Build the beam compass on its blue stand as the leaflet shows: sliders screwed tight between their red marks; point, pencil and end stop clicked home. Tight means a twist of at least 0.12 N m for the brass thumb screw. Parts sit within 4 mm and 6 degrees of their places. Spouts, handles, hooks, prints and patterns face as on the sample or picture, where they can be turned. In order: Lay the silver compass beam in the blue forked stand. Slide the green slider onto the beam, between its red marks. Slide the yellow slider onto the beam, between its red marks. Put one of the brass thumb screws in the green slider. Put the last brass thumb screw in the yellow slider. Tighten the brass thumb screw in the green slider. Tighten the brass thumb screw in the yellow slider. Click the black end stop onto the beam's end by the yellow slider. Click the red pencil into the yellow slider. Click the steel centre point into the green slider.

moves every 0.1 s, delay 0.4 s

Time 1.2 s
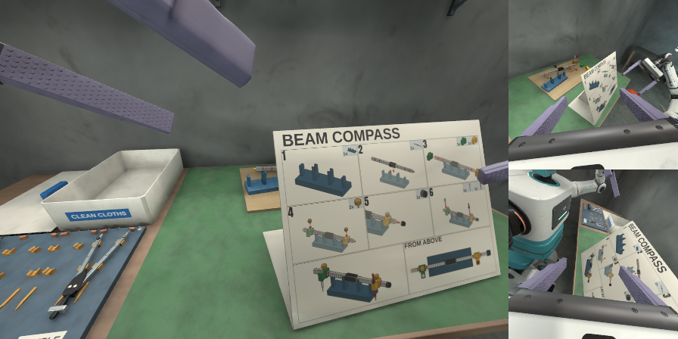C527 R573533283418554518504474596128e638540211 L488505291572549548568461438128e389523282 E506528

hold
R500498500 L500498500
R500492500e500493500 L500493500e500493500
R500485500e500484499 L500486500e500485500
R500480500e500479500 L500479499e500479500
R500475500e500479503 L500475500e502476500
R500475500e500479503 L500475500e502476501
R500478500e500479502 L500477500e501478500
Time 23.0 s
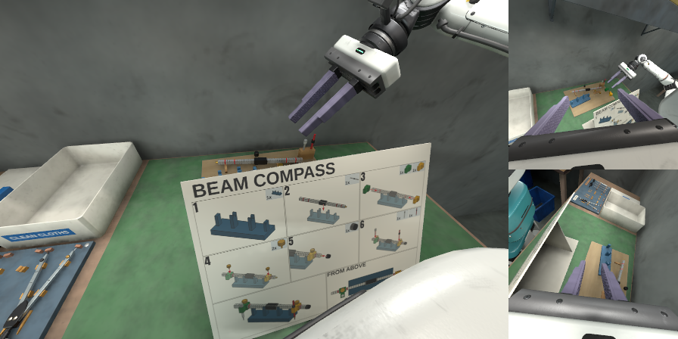C541 R523548341437577490466485593038e618517295 L453489279540550577590466475107e380511223 E475542

R486523531499508489500e464489522 L479548505501508505500
R486523531499508489500 L479548505501508505500
R487522531499509488500 L478549505502508506500
R487522531500508488500 L478549505502508506500
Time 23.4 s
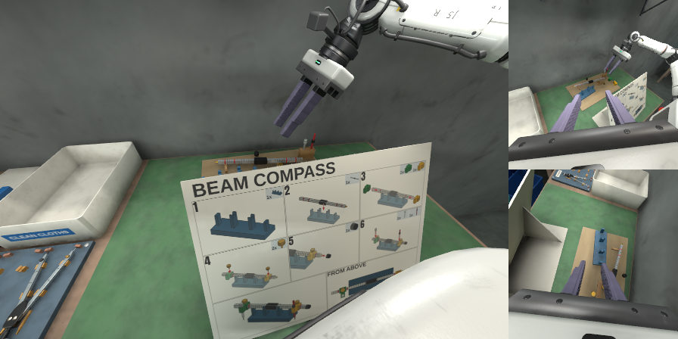C541 R516558355452587494475492597038e605511306 L443510281545552572589474463060e373532212 E475542

R488520528500507489500 L479549504502508505500
R490517524500507491500 L479548505502508505500e507509467
R493510516500505494500 L479548505502508506500e507512480
R497505509e489507505 L478549505502507506500
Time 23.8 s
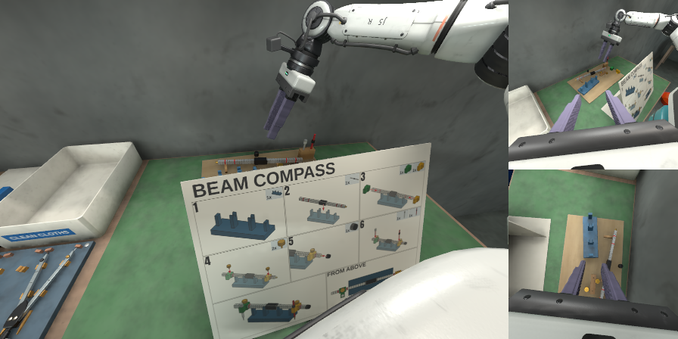C541 R510569368468595497486498599038e587507315 L434532283550554568586482452060e372546194 E475542

Re499507503 L478550505502507505500
R501501501 L479549505502508505500
R500500501501500499500 L481544504502507505500
L484538503502506504500
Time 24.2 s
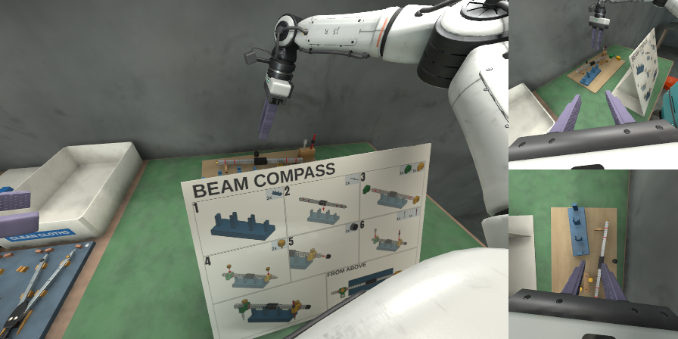C541 R506575377479598498494501600038e571508321 L425553286553556564580490441060e375552179 E475542

R500499500500500500500 L489525502501504503500
L495512501
R500500500 L499504501500500501500
hold
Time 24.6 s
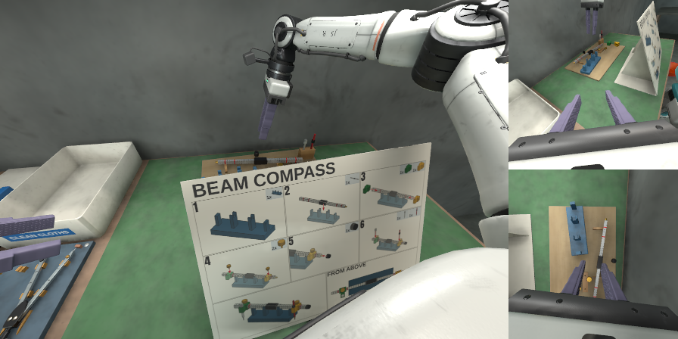C541 R506575377480598499494500600038e570509322 L416572288557557560574498432060e378563178 E475542

hold
hold
Re498496499
R500500499e496491497
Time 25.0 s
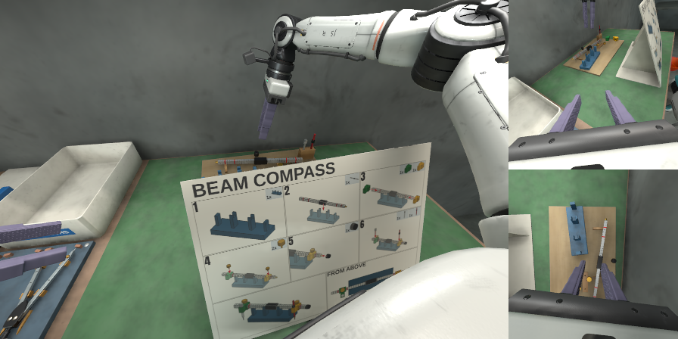C541 R506575377479598499494500600038e570509322 L414577288557557559572500430060e379566179 E475542

Re495488496
Re494489496
hold
hold
hold
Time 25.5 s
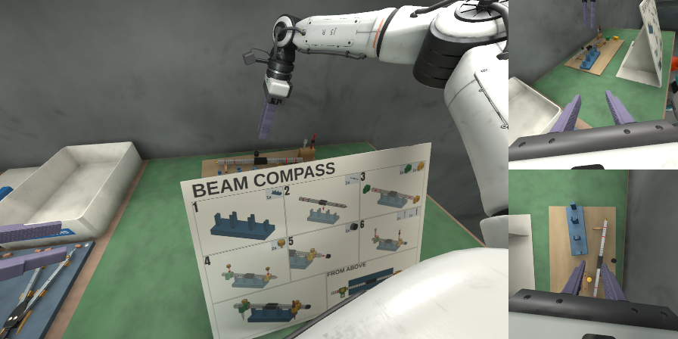C541 R506575377479598499494500600038e569507321 L414577288557557559572500431060e379566179 E475542

R500512503
R499525507e500519509
R499538512e499530513
R499546514500501500500e495531512
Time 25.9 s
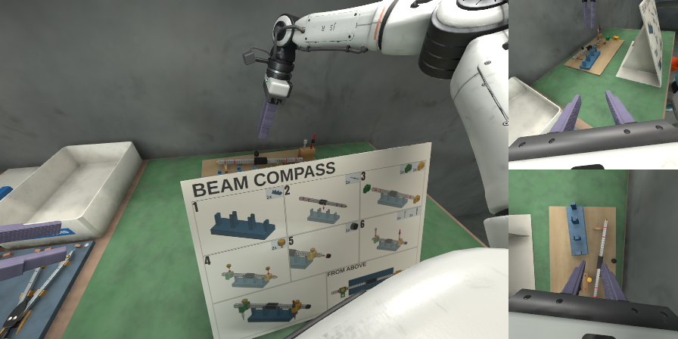C541 R506575377479598499494500600038e568504320 L414577288557557559572500431060e379566179 E475542

R499546513
R498539511
R498524507
R499511504
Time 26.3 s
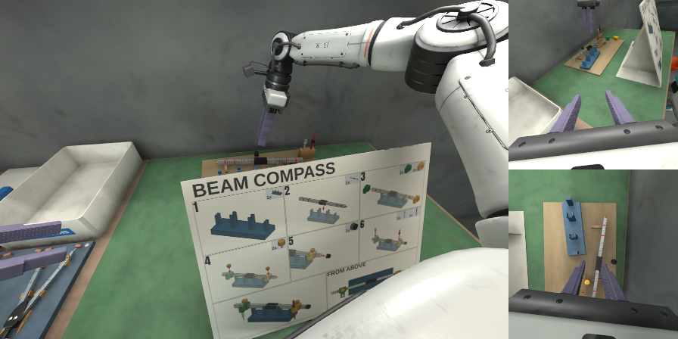C541 R506585380479598499494500600038e567512323 L414577288557557559572500431060e379566179 E475542

hold
hold
R500500500
hold
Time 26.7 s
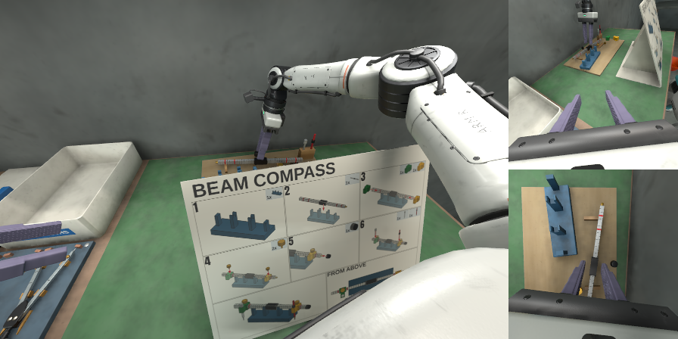C541 R505601384480598498495501600038e563522326 L414577288557557559572500431060e379566178 E475542

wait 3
Re496493499
Re493489498
Re493490498
hold
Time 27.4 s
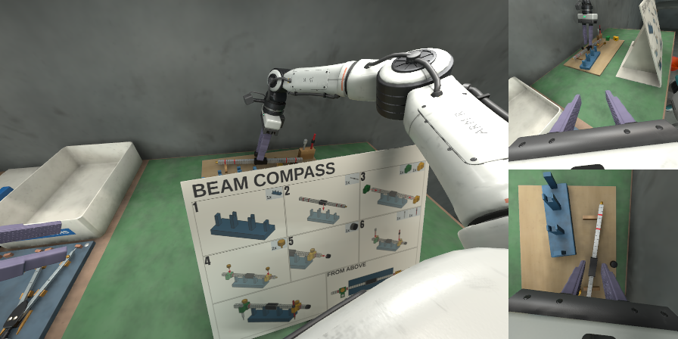C541 R505602385479598499495500600038e563522326 L414577288557557559572500431060e379566179 E475542

hold
hold
R501509500
R501519500
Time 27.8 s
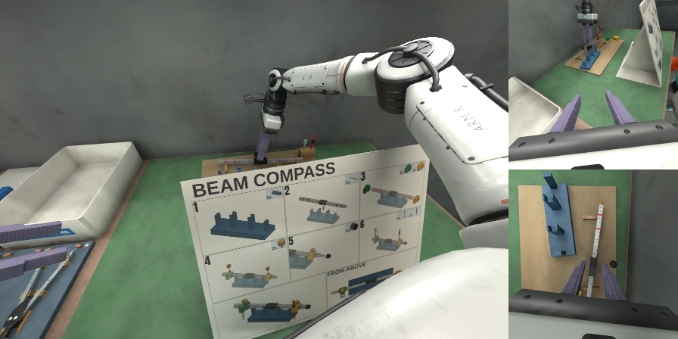C541 R505602385479598499495500600038e561519326 L414577288557557559572500431060e379566179 E475542

R501522500e504516503
R500518500e505517503
R501511500
hold
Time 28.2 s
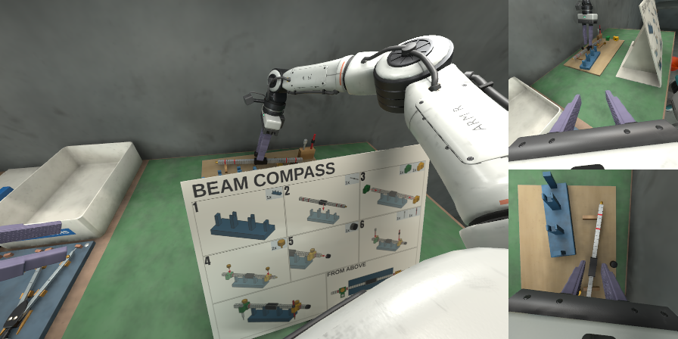C541 R505603385479598499495500600038e561519326 L414577288557557559572500431060e379566179 E475542

hold
R500500500500499500462
R500500500
R499500500500500500500
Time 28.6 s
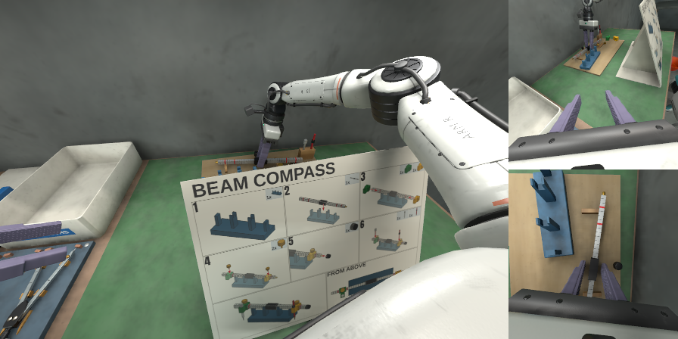C541 R505611385480598499495500600038e562525327 L414577288557557559572500431060e379566178 E475542

hold
hold
hold
hold
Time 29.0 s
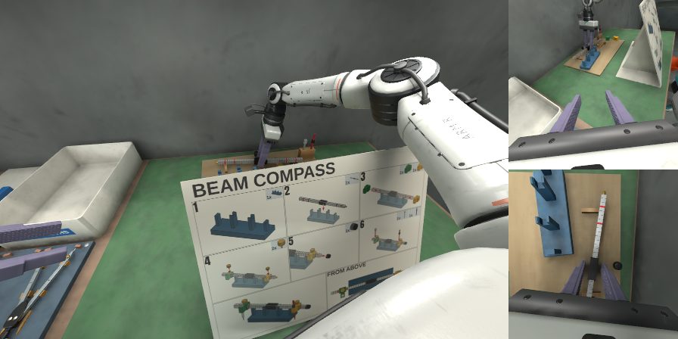C541 R505611385479598499494500600038e562525327 L414577288557557559572500431060e379566179 E475542

hold
R500489499
R499476498e507493498
R494463493500502500500
R489457487500504499500
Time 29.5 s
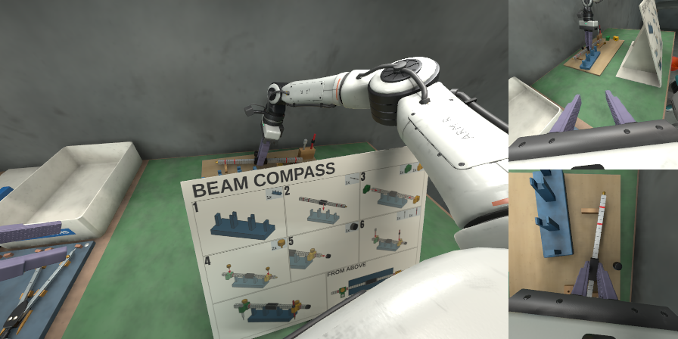C541 R505611385479598499494500600017e562525327 L414577288557557559572500431060e379566179 E475542

R485452484500505498500
R483453482499507498500
R481456480499512499500
R479461477499519499500
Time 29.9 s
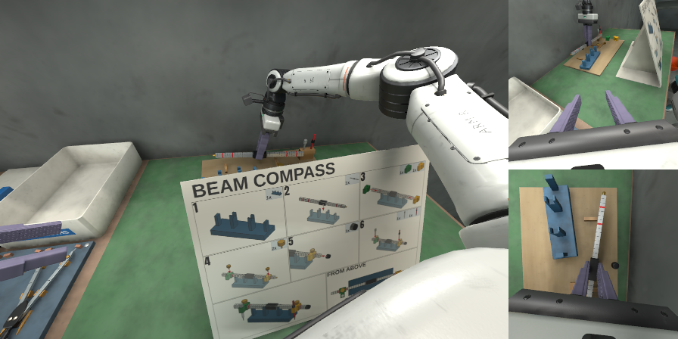C541 R504600383479598500497500600017e564522326 L414577288557557559572500430060e379566178 E475542

R477474475499531498500e490471487
R476488475499542498500
R477496475498546499500e488487493
R478498476498546500500e486494497
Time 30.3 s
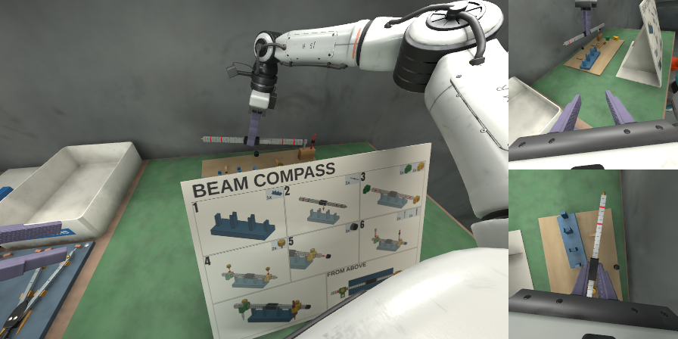C541 R496580375482598502512500599017e563510323 L414577288557557559572500430060e379566178 E475542

R479499477499546499500e481494496 L500500500
R480498478499547499500e476492494
R483499481500547500500e474491492
R487501486500547500500e475495493
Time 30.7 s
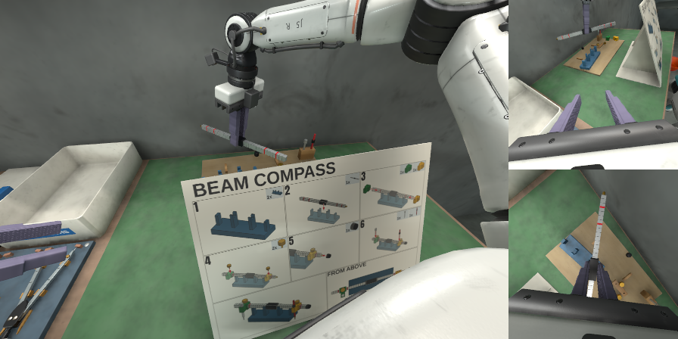C541 R486574363488599510567501574017e558500318 L414577288557557559572500430060e379566179 E475542

R493503492501547500500e478500496
R497506497502547499500e481505499
R501512501502546499500e482510502
R504518504502546499500e485517506
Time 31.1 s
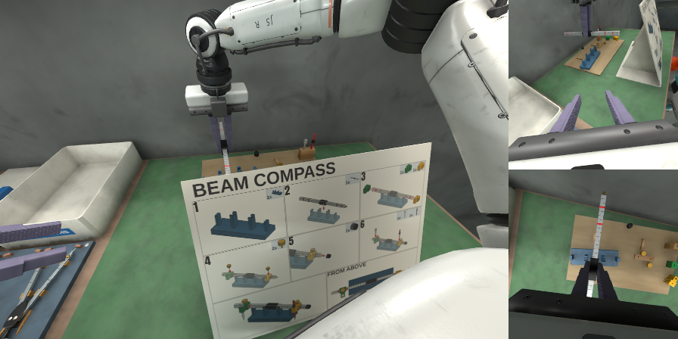C541 R478574355498599514599500513017e549496315 L414577288557557559572500431060e379566179 E475542

R508524507502546498500e486520507
R510528509502545498500e488525509
R508531507502536499500e491524509
R506530505502526499500
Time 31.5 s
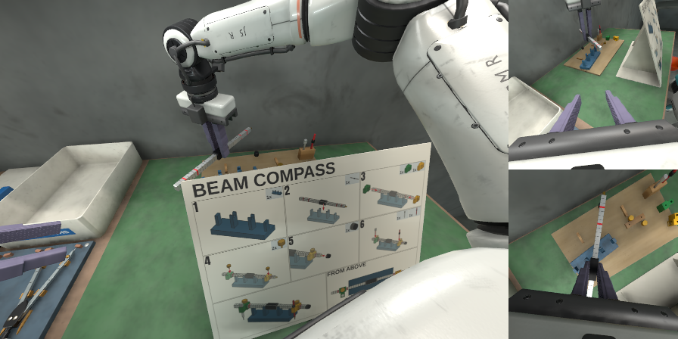C541 R477578354510599514584500446017e540498314 L414577288557557559572500431060e379566179 E475542

R503520503501514499500
R501510501
hold
hold
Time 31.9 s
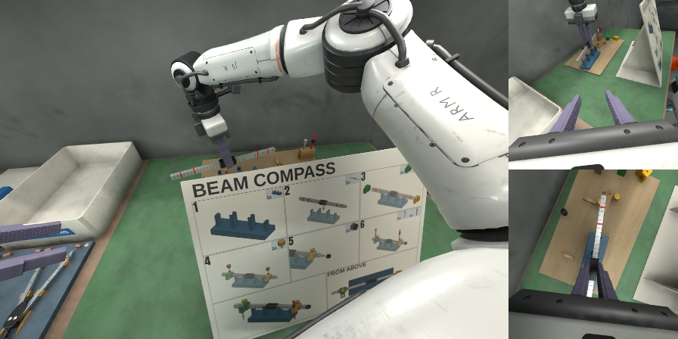C541 R481591357519598508539500408017e534508318 L414577288557557559572500431060e379566178 E475542

hold
R500501500
R500504500500501500500
R500505499
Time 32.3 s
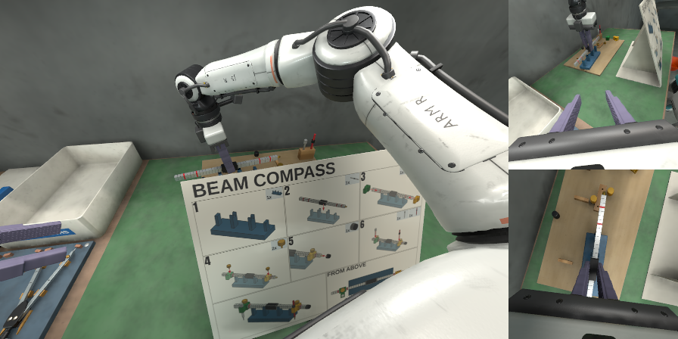C541 R481595357520598507531500405017e532512319 L414577288557557559572500431060e379566178 E475542

R499505499
R500505500
R500506500
R500506500
R500505500
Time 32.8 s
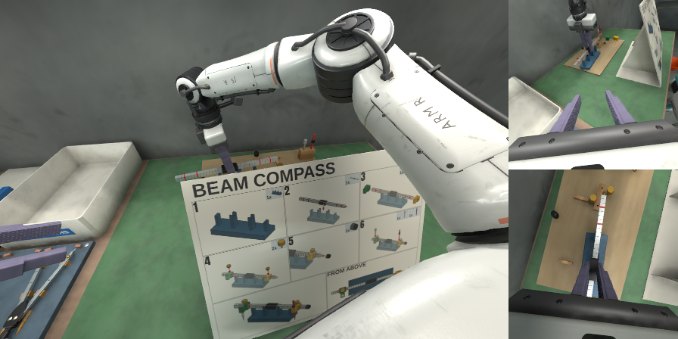C541 R481596357520598507531500405017e532512319 L414577288557557559572500431060e379566178 E475542

R500504500
hold
hold
R500502500500500500514
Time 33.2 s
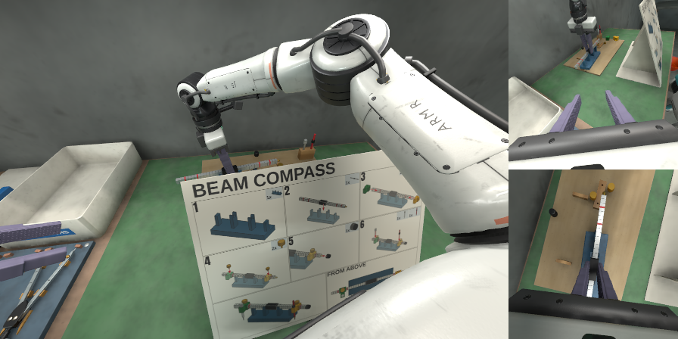C541 R481599357520598507531500405017e532514319 L414577288557557559572500431060e379566178 E475542

hold
hold
hold
hold
hold
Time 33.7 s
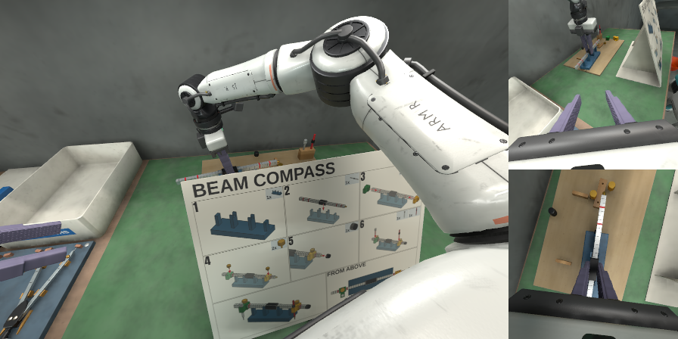C541 R481600357520598507531500405017e532514320 L414577288557557559572500431060e379566179 E475542

R500495500
R499484500
R502475501500496500505
R510473503501489499500
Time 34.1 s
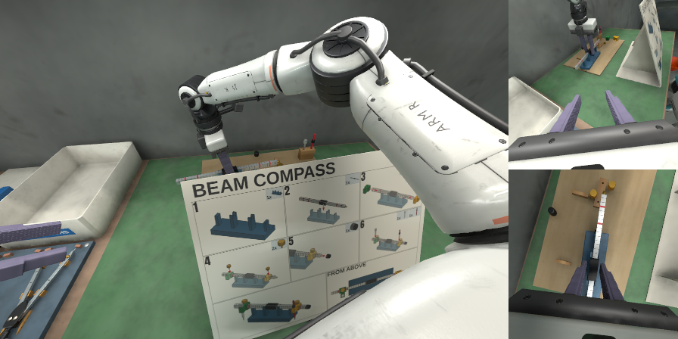C541 R481600357520598507531500405031e532514320 L414577288557557559572500431060e379566178 E475542

R521478507501479499500
R534487512502466499500
R542494514503458498500
R544497514503456498500
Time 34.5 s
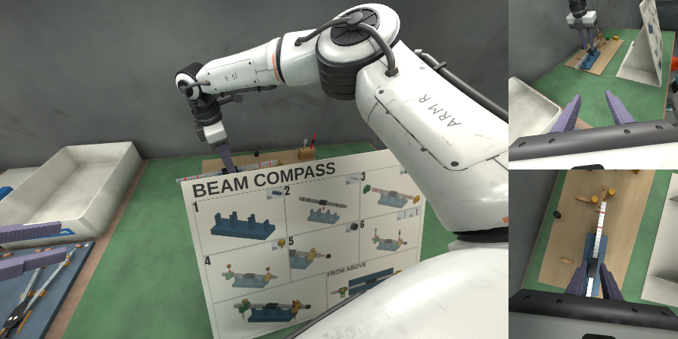C541 R482593357519598508535500406031e533511319 L414577288557557559572500431060e380566178 E475542

R544498514502455498500e567506501
R544498514503455498500
R543497514503455499500
R542497513503455499500
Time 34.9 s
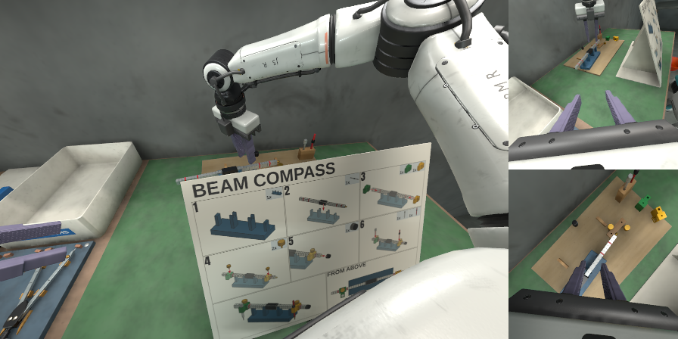C541 R497587363514597521578502437036e551504320 L414577288557557559572500430060e379566178 E475542

R542499513503456499500
R541501512503456499500
R540503511503456500500
R538505510503458501500
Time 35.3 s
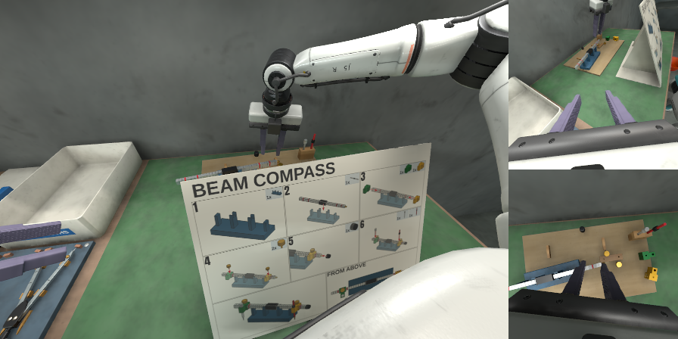C541 R516586369498595530600503500036e581508318 L414577288557557559572500430060e379566178 E475542

R537507509502460502500
R537510508502461502500
R537514507502461502500e509519495
R537519506502461502500e500517504
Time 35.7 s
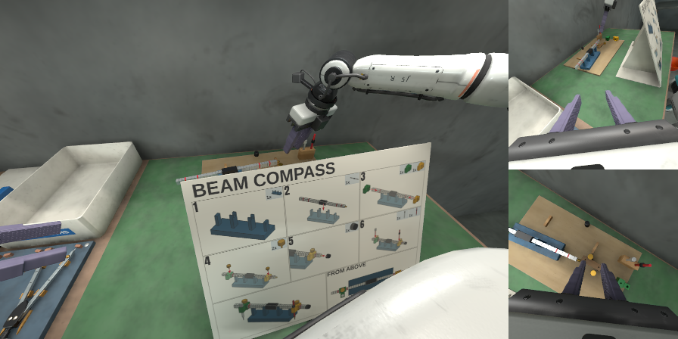C541 R534587374478594527579501561036e604519310 L414577288557557559572500430060e379566178 E475542

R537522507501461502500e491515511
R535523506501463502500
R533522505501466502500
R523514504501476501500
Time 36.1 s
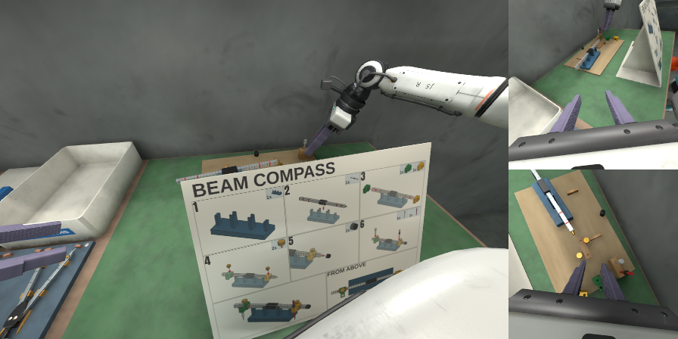C541 R550592378463592511532501595036e613528305 L414577288557557559572500431060e379566179 E475542

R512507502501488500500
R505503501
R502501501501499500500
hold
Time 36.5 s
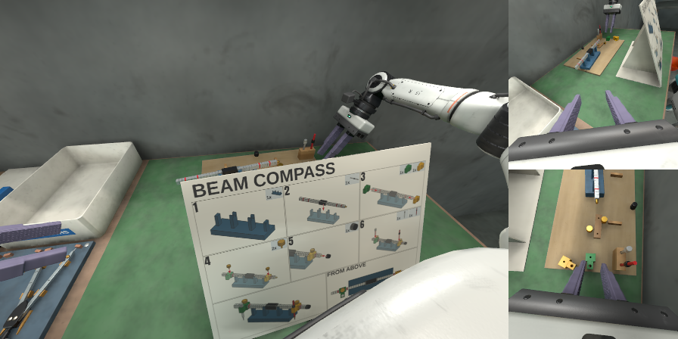C541 R565601380459591491480501598036e606534311 L414577288557557559572500431060e379566178 E475542

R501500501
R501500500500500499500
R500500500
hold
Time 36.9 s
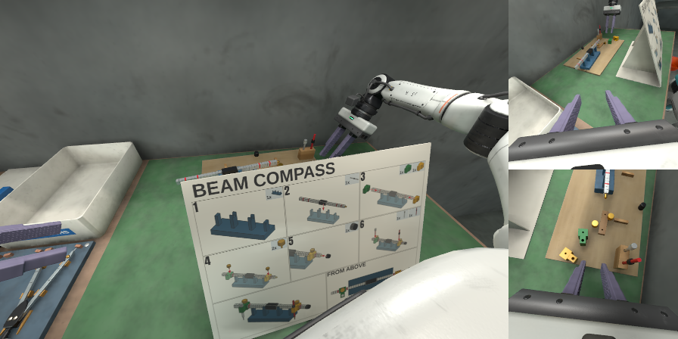C541 R567602380459590489474500596036e603535313 L414577288557557559572500431060e379566178 E475542

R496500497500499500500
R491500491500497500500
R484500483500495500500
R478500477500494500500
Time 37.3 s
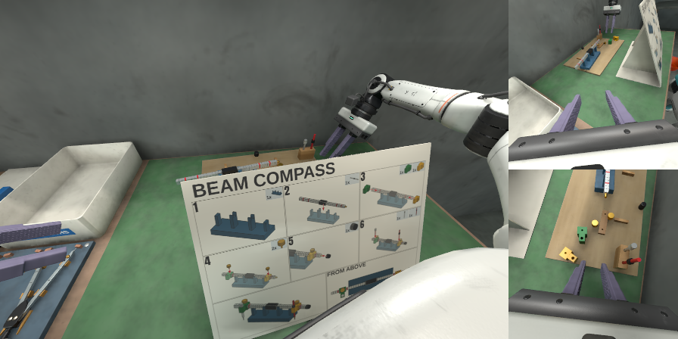C541 R567602380460591489474500596036e603535314 L414577288557557559572500431060e379566178 E475542

R477499476500493500500
R479499479500493501500
R485500485499496501500
R493500492499498500500
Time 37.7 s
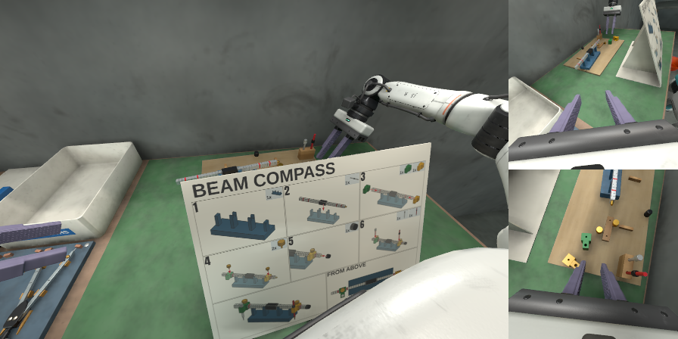C541 R561603375460591487468500595036e606535312 L414577288557557559572500431060e379566178 E475542

R497500496
hold
hold
R498509498
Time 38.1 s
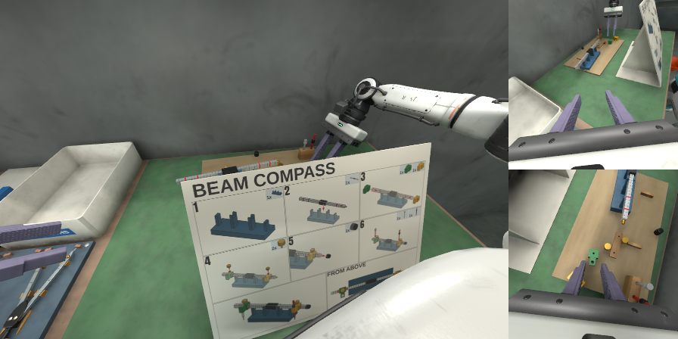C541 R554602367461591484461500592036e609535309 L414577288557557559572500431060e379566178 E475542

R495518497500500501500
R495521497
R496518498
R498511499
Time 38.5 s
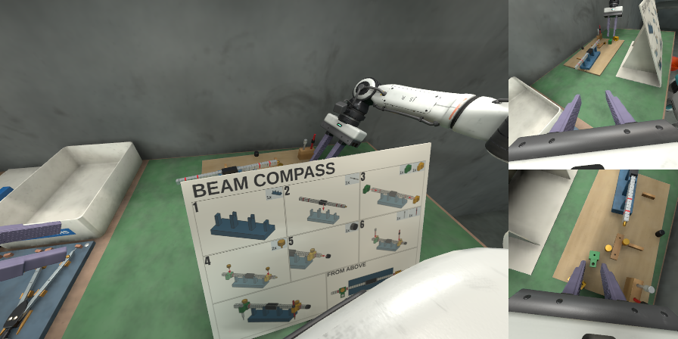C541 R553603367461591483461500592036e609535309 L414577288557557559572500431060e379566178 E475542

hold
hold
R500500500500500500464
hold
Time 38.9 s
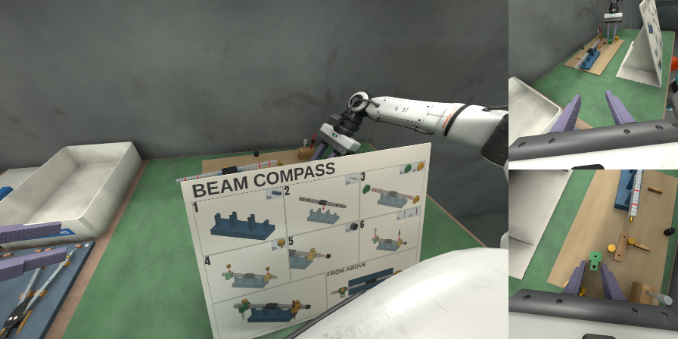C541 R551611365461590483461500592036e609537309 L414577288557557559572500431060e379566178 E475542

hold
hold
hold
hold
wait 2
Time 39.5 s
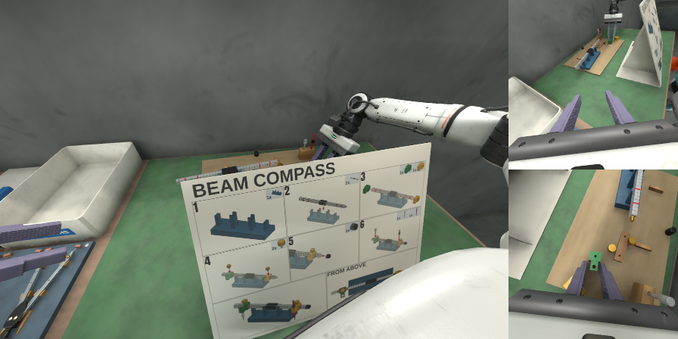C541 R551611365461590483461500592019e609537309 L414577288557557559572500431060e379566178 E475542

R499488500
R495476499500502500500e502489497
R481469496500508500500e504489496
R465468492500513500500e503492497
R457469490500516500500e501490498
R454470490500518500500
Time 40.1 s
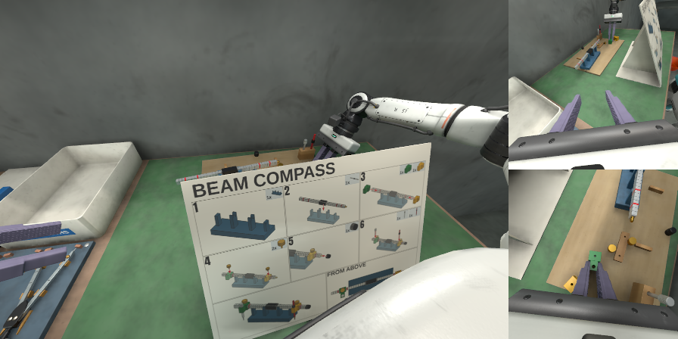C541 R551610365461590483461500592015e609537309 L414577288557557559572500431060e379566178 E475542

R453472490499518500500
R452475489499519500500
R451482489500520501500
R449487488500521501500
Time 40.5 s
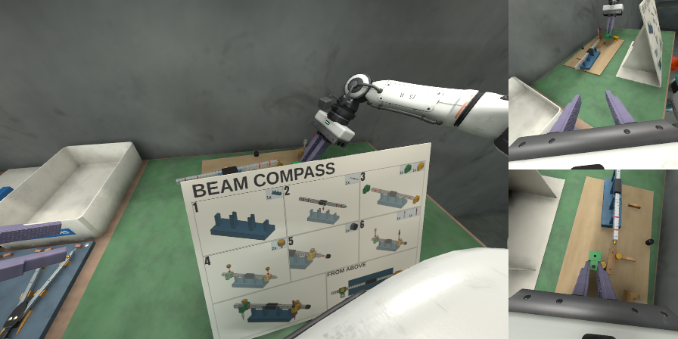C541 R538596362459591491477500597015e610532308 L414577288557557559572500431060e379566178 E475542

R448492488500521501500
R447495488500521500500e470481516
R447497487499522501500e462479517
R448498487500522501500e456479516
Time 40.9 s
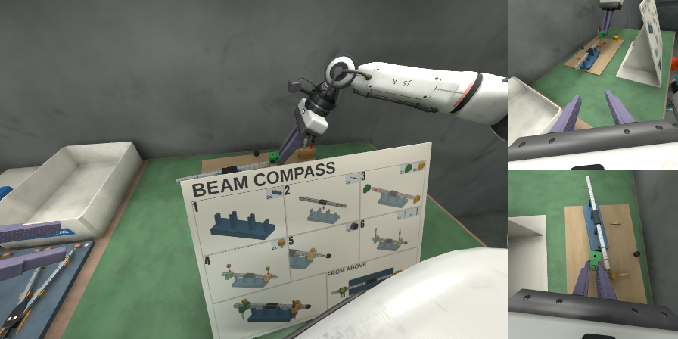C541 R517585358458591503506500600015e606527311 L414577288557557559572500431060e379566179 E475542

R449500488500521500500
R449501488500521500500
R448502487500522501500
R448502487500522501500
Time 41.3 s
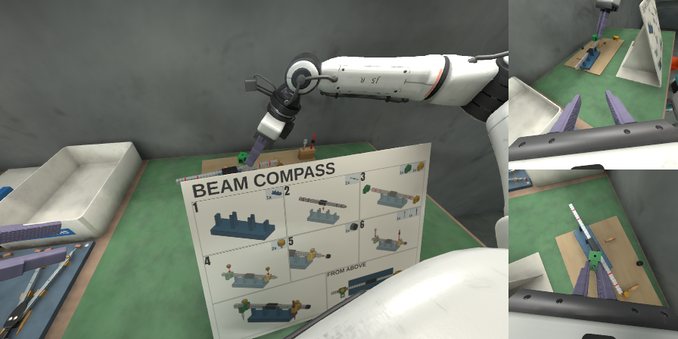C541 R494583352461591515537500593015e592519318 L414577288557557559572500431060e379566178 E475542

R449502487500522501500e434487496
R449502487500521501500
R449502487501521501500
R450505486500521500500
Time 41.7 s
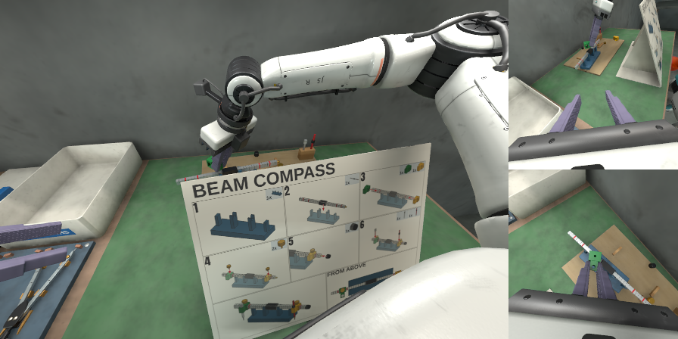C541 R471583346468591527564500577015e567512323 L414577288557557559572500431060e379566178 E475542

R456517487500518500500
R466529490501514501500
R486532497501509501500
R504527502500504501500
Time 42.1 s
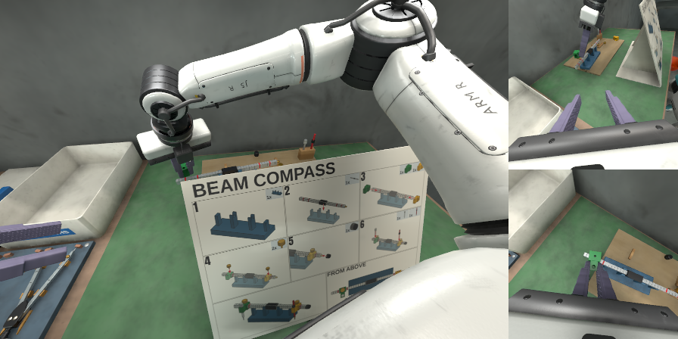C541 R449584340478591536585500552015e537508319 L414577288557558559572500431060e379566178 E475542

R509515503500501501500
R507506502
R503500501
hold
